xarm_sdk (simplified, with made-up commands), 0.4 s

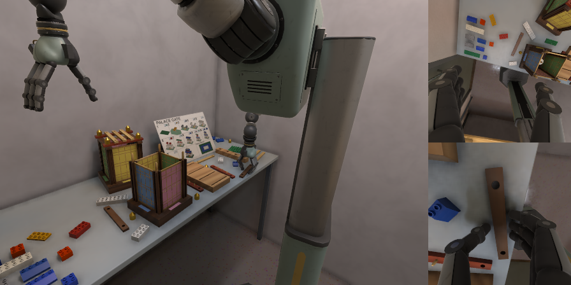R 249 -492 18, -1 0 -100, -100 3 1, 32, tips 0 -25 145, 23 25 146, 0 24 147, -23 25 147. L 503 312 498, 1 0 -100, 0 -100 0, 126, tips 0 76 145, 23 -74 147, 0 -74 147, -23 -74 147. Base. Camera -96 644 604, 42 -84 -34, -89 -46 4
right.set_servo_cartesian([248.8, -491.8, 17.8, 179.6, 0.1, -91.8])
right.set_gripper_position(217)
right.move_thumb(0.0, -25.4, 144.8)
right.move_index(23.0, 24.7, 146.2)
right.move_middle(0.0, 24.4, 146.6)
right.move_ring(-23.0, 24.5, 146.6)
left.set_servo_cartesian([502.8, 311.7, 497.6, 179.8, -0.5, 0.0])
left.set_gripper_position(850)
left.move_thumb(0.0, 75.7, 144.9)
left.move_index(23.0, -74.0, 146.6)
left.move_middle(0.0, -74.0, 146.6)
left.move_ring(-23.0, -74.0, 146.6)
base.move(0.0, 0.0, 0.0)

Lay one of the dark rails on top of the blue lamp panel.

right.set_servo_cartesian([248.4, -492.1, 16.6, 179.4, 0.1, -91.8])
right.set_gripper_position(62)
right.move_thumb(0.0, -19.4, 144.9)
right.move_index(23.0, 18.7, 146.2)
right.move_middle(0.0, 17.2, 146.6)
right.move_ring(-23.0, 17.3, 146.6)
left.set_servo_cartesian([503.0, 311.4, 497.6, 179.8, -0.5, 0.0])
base.move(-0.1, -0.1, 0.0)
